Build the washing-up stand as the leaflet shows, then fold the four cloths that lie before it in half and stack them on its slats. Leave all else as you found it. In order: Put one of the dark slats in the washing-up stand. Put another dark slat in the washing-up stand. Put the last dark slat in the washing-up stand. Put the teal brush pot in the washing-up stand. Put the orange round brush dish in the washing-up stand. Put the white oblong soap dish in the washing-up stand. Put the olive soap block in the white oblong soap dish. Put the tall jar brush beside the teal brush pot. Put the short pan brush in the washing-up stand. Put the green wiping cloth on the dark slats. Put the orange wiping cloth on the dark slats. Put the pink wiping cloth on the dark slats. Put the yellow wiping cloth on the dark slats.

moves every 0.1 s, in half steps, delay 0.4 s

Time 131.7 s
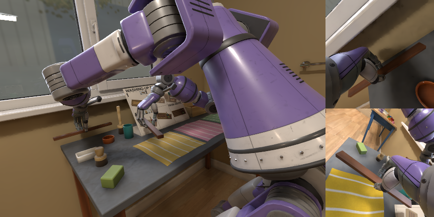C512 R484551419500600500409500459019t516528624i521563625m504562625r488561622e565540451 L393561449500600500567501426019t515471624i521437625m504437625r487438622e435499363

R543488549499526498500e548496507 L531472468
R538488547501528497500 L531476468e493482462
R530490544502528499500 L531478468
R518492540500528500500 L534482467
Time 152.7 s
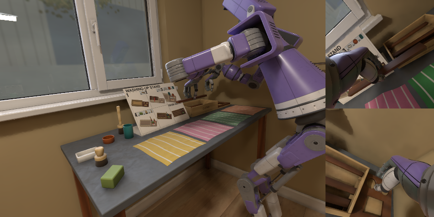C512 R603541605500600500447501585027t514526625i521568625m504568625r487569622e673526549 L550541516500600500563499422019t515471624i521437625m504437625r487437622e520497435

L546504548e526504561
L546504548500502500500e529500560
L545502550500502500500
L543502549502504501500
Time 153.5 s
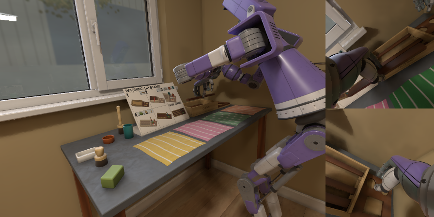C512 R603541605500600500447500585027t514526625i521568625m504568625r487569622e673526549 L569542537500600499560500420019t515471624i521437625m504437625r488437622e531501463

L484510557
L477512558
L472514560502500501500
L473514558504500502500
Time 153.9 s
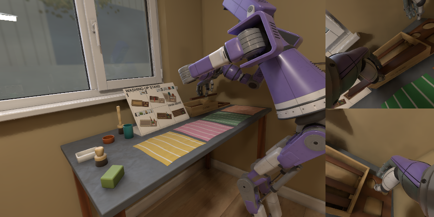C512 R603541605500600500447501585027t514526625i521568625m504568625r487569622e673526549 L576544548500600500558500419019t515471624i521437625m504437625r488437622e539502472

L473512558
L472514560504500502500
L475516557e527494526
L477520549e526496524
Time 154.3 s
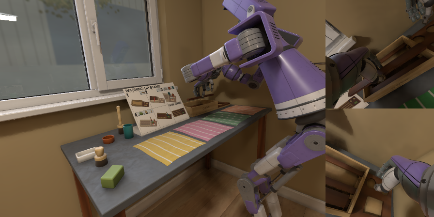C512 R603541605500600500447500585027t514526625i521568625m504568625r487569622e673526549 L572547561499600500558501419019t515471624i521437625m504437625r488437622e543501478

L481524535e524502516
L487526523e518506509
L492522512504500502500
L497516505
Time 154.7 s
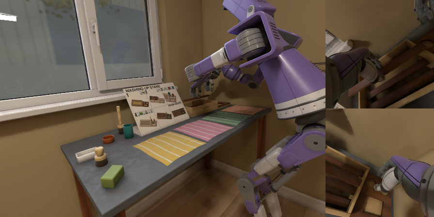C512 R603541605500600500447501585027t514526625i521568625m504568625r487569622e673526549 L566550573498600501558502419019t515471624i521437625m504437625r488437622e549500483

L497508501
hold
Lt500483494r500502500
hold
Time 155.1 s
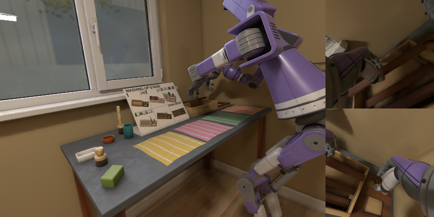C512 R603541605500600500447501585027t514526625i521568625m504568625r487569622e673526549 L564555579498600502558503419019t515471624i521437625m504437625r488437622e553501486

hold
L500500500
L500502500
L500506500
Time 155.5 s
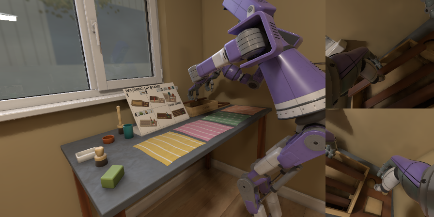C512 R603541605500600499447501585027t514526625i521568625m504568625r487569622e673526549 L563556579497600503558504419019t515471624i521437625m504437625r488437622e553501486

L500510500501498498500
L500512500r500503499
L500514500
L501518498
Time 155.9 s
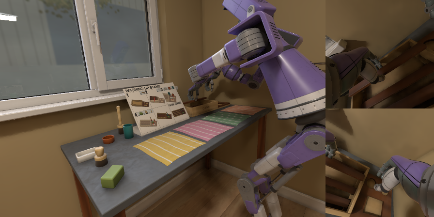C512 R603541605500600499447500585027t514526625i521568625m504568625r487569622e673526549 L563556579497600503558504419019t515471624i521437625m504437625r488437622e553502486

L501518498
L500518500
L500516500
L500516500
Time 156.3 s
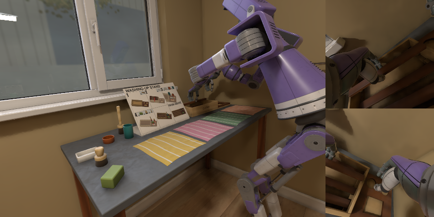C512 R603541605500600500447501585027t514526625i521568625m504568625r487569622e673526549 L563559579498600503559504419019t515471624i521437625m504437625r488437622e554503486

L500516500
L500518500
L502518501
L502514501
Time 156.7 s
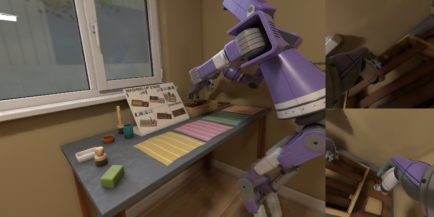C512 R603541605500600499447501585027t514526625i521568625m504568625r487569622e673526549 L563563579498600503559504419019t515471624i521437625m504437625r488437622e555505486

L500510500
L498506499
L500504500
L500502500
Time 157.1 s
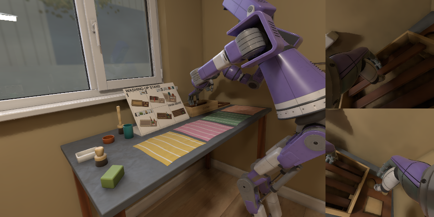C512 R603541605500600500447501585027t514526625i521568625m504568625r487569622e673526549 L563567579498600503559504419019t515471624i521437625m504437625r488437622e557507486

hold
hold
hold
L500502500
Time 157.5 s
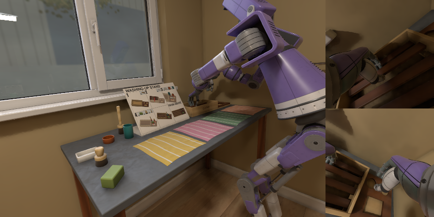C512 R603541605500600500447500585027t514526625i521568625m504568625r487569622e673526549 L563568579498600503559504419019t515471624i521437625m504437625r488438622e557507486

hold
L500504500
L498504499
L499506497
L501506498497500501500
L500506500
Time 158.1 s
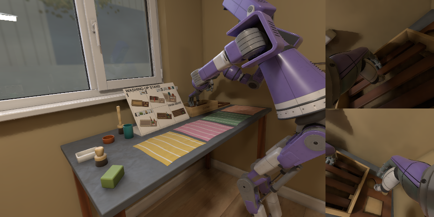C512 R603541605500600499447501585027t514526625i521568625m504568625r487569622e673526549 L563569579498600503559504419019t515471624i521437625m504437625r488438622e557508486

L500506500
hold
L500502500
hold
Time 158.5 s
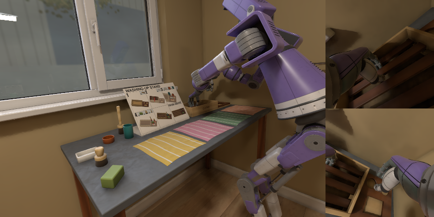C512 R603541605500600500447501585027t514526625i521568625m504568625r487569622e673526549 L563570579498600502559503419019t515471624i521437625m504437625r488438622e558508486

hold
L500502500t500487497i500507498m500504498
L500500500t500496499i500502499m500501499r500501500
Lt500501500i500499500m500499500r500499500
Lt500501500i500498500m500498500r500498500
